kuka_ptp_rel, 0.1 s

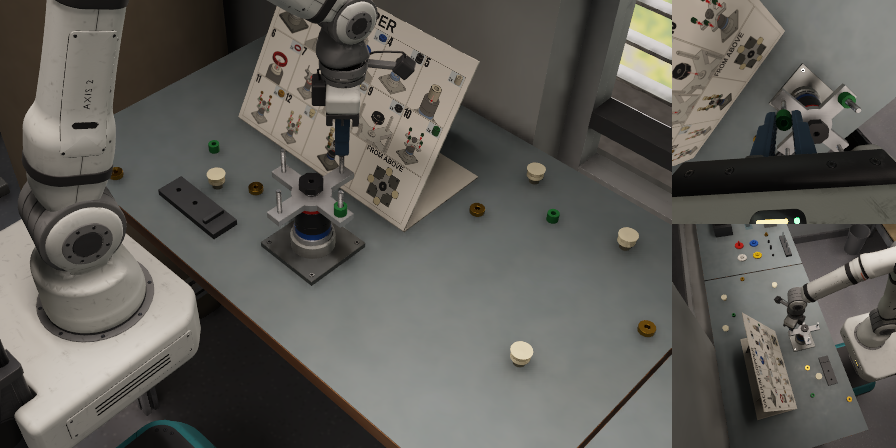R joints 15 11 120 0 50 32, 458 -106 184, -1 0 -100, -73 -68 1, 17. Torso joints 517. Base. Camera -301 -833 1068, 50 49 -71, 70 -72 0

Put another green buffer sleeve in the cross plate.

PTP_REL {A1 -0.13, A2 0.23, A3 0.05, A4 0.00, A5 -0.27, A6 0.13}
GRIP(12.7)
